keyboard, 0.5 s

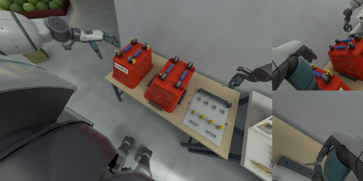R 709 581 368, -5 99 -14, 65 14 75, 3, tips 24 40 133, 27 72 135, 8 56 79. L -178 392 518, 40 90 14, -85 43 -32, 119, tips 21 14 152, 30 -130 154, 6 -130 154. Base. Camera 810, 0 87 49, 100 0 0

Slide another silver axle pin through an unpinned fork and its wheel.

R> a59 r48 w29 i8 e4 j19 x3
